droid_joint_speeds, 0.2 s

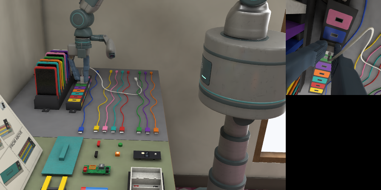R joints 12 65 82 7 34 -107, 640 -107 45, -1 8 -100, -100 1 1, 15. Torso joints 325. Base. Camera 444 1160 539, -4 -91 -40, -100 2 4

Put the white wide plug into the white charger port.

[0.00, 0.00, 0.00, 0.00, 0.00, 0.00, 0.67, 0.000, 0.000, 0.000, 0.00]
